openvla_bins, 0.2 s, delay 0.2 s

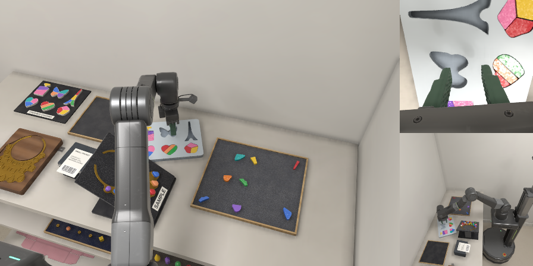R -107 -19 1421, 1 68 73, 19 71 -67, 38. Base. Camera 1084, -2 -68 -73

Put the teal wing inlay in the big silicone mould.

172 141 115 128 118 117 89 128 128 128
